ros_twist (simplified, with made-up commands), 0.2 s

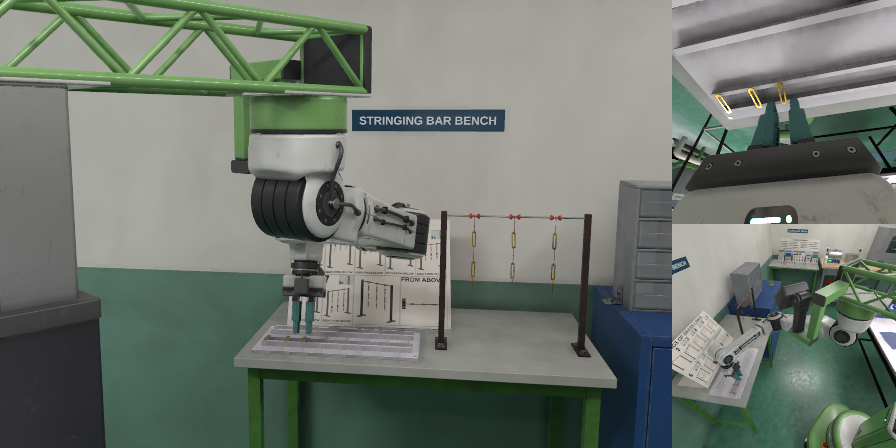R 686 395 870, -21 -16 -97, 60 -80 0, 18. Base. Camera -325 -743 1337, 69 71 -14, 71 -70 0

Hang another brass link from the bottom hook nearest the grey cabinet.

twist: {linear: {x: -0.002, y: -0.003, z: -0.033}, angular: {x: 0.00, y: 0.00, z: 0.00}}
gripper: {position: 0.018}
cmd_vel: {linear: {x: 0.000, y: 0.000}, angular: {z: 0.00}}
